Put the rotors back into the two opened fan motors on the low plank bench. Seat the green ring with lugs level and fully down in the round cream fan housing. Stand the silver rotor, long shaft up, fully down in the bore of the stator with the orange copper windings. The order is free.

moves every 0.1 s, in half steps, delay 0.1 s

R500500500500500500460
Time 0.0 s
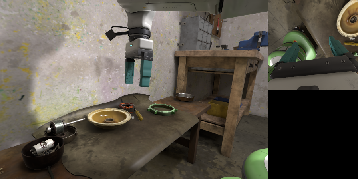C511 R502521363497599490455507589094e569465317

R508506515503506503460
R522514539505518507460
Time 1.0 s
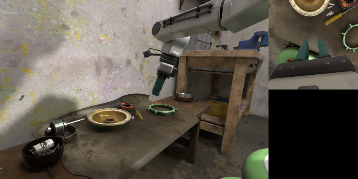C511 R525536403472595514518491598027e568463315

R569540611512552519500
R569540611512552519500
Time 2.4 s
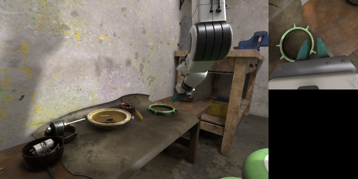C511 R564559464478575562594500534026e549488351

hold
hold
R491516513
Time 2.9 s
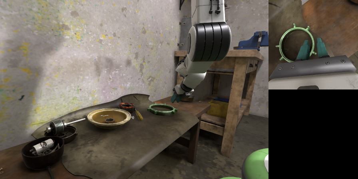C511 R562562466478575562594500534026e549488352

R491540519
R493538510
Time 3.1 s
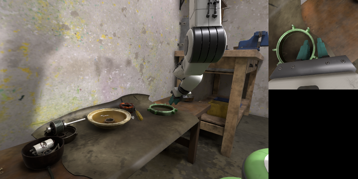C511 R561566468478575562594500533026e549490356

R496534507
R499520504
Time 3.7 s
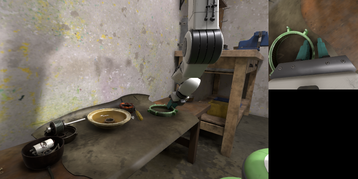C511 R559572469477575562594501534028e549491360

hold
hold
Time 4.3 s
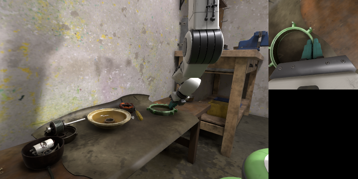C511 R560572470478575563594500534008e549490360

R503502503
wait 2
R499478499
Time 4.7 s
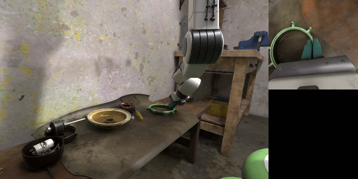C511 R560572470478575563594500534008e549490360

R490450496
R478418491500498500500
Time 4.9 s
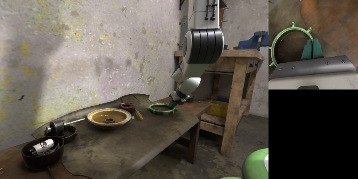C511 R559569469479575563594499533009e549490359

R465406482499494501500
R439420469500480503500
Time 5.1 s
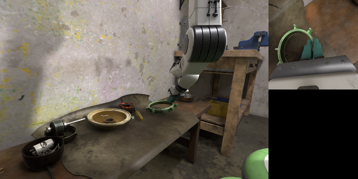C511 R557560468479575562594498534009e548489355

R411446458500466503500
R391474448500456503500
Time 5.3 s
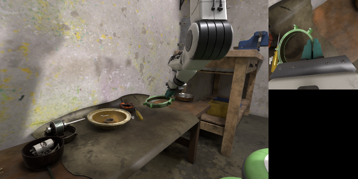C511 R549552464473575560591499542009e548488350

R385490442500452503500e531488469
R382500440500450503500e534490477
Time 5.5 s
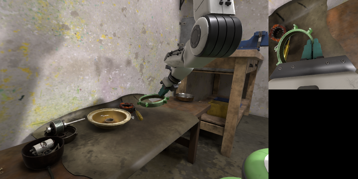C511 R538550458463575554582499557008e550486345

R382498440500450503500
R384498438499450501500
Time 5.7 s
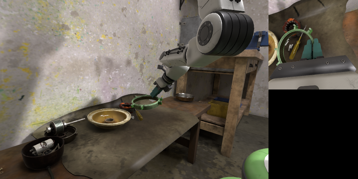C511 R525551452454575547570499571008e553485342

R385498437499450501500
R388498436497450503500
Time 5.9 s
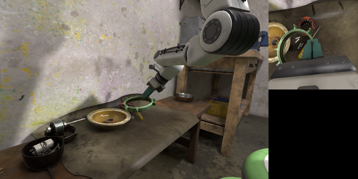C511 R512551445446575538556499583008e556484341

R391498439497452503500
R405498447499458501500
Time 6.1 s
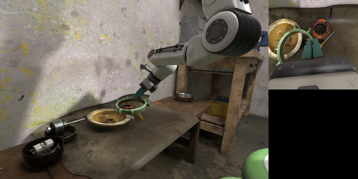C511 R501551438440575527540499592008e558484343

R421498456499464501500
R442498466497474500500
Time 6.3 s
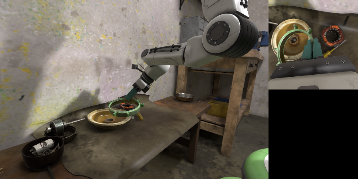C511 R491551433437575518526499597008e559485345

R459498477499482501500
R479498487499490501500
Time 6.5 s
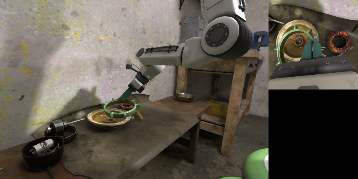C511 R485551429435575512517499599008e559486348

hold
R500496500497500500500
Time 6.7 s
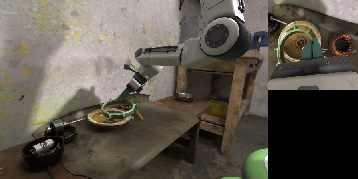C511 R483551428435575510514499599008e559487348

hold
hold
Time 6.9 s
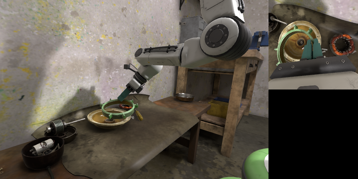C511 R483551428435575510514499599008e559487349

R485506502489500503500
R468516506482500505500
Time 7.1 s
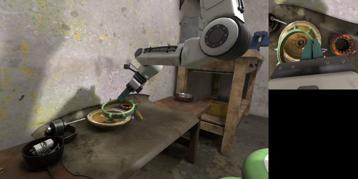C511 R483551428435575509514500599008e559487349

R458520508479500505500
R459520506481500507500
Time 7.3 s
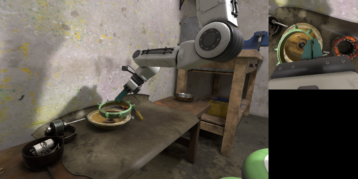C511 R479553429433574504514507599008e557488352

R471522506485500505500
R485522502490500502500
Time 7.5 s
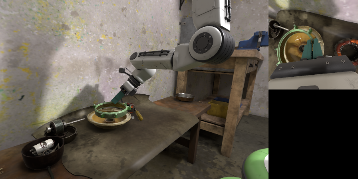C511 R474556430432573499514514598008e555490357

R494522500
R500522500
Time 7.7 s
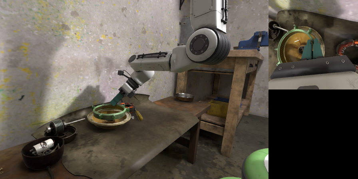C511 R473558430432573498514516598008e554491360

R501522499
R501520499
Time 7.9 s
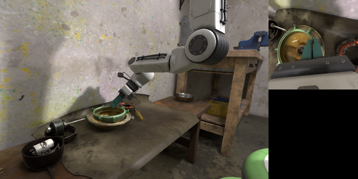C511 R473561430432573498514516598008e553491361

R500510500
hold
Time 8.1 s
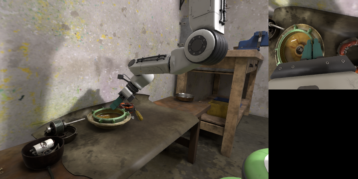C511 R473563430432573498514516598008e553491362

hold
R500500500500500500510
R500500500500500500507
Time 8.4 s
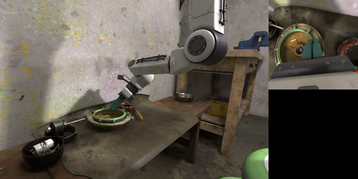C511 R473564430432573498514516598008e553491362

hold
hold
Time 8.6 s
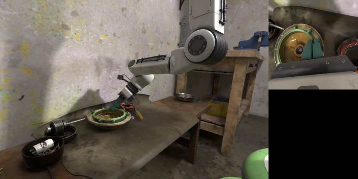C511 R473564430432573498514515598008e553491362

hold
hold
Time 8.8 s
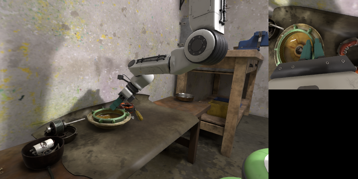C511 R473564430432573498514515598015e553491362

hold
hold
R500472500
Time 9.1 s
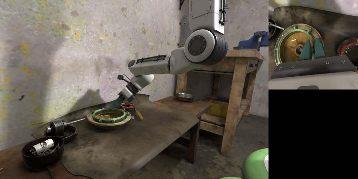C511 R473564430432573498514516598015e553491362

R496444496500496500511
R479440476503480500500
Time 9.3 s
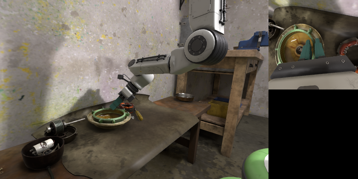C511 R473562430432573498514516598015e553491361

R458454454507462498500
R440472438511446497500
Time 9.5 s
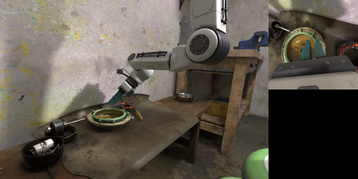C511 R471555428432573494508515599015e554491360

R433488428512436495500
R429498423514432494500
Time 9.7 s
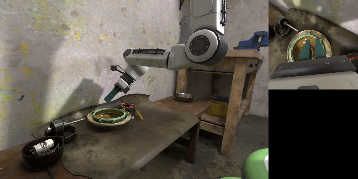C511 R465552422435574485489511599021e553491363

R431498424514432494500
R435498428512436495500
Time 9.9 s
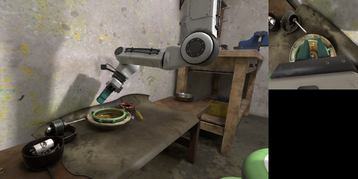C511 R458551413442577473465506593026e551492369

R440498435511440497500
R452498449508452497500
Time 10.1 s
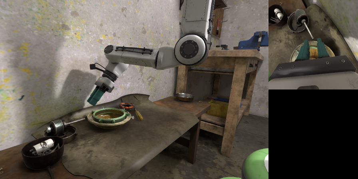C511 R451551406451580464444503583026e547493376

R467498465507466498500
R484498482504482498500
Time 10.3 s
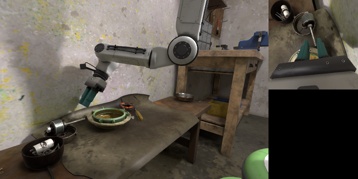C511 R445551400460582458429501570026e542493381

hold
R500500500
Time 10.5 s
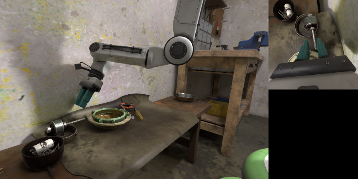C511 R443551397464583457424500565026e540492383

hold
R499502499
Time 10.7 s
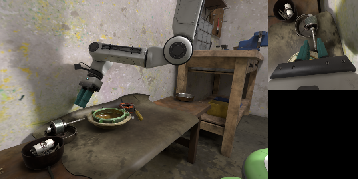C511 R443551397464583457423500564026e539492383

R492518490496500504500
R483534480492500506500
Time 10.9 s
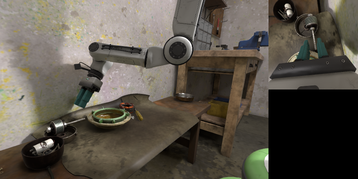C511 R443551397464583457424500565026e539492383

R477548471490500508500
R476552473492498509500
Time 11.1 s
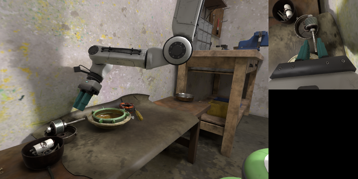C511 R441555395462581454424501564026e539492384

R483548480495498506500
R491542489497500503500
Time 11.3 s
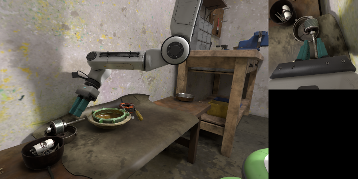C511 R439561392460578452423500564026e537492386

R498536496
R501530499
